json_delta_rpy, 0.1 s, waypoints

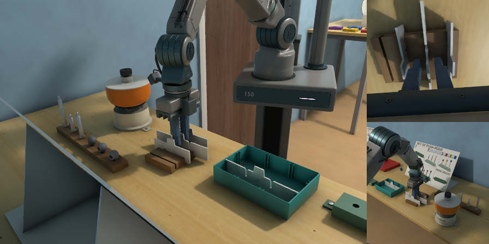R 602 -161 44, 0 0 -100, -95 32 0, 21. Camera 1222 117 410, -83 -36 -43, -37 93 -5

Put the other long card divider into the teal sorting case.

{"arm": {"position": {"x": 0.1, "y": -0.1, "z": 0.4}, "rotation": {"roll": 0.1, "pitch": -0.4, "yaw": -0.7}, "grip": 0.15}}
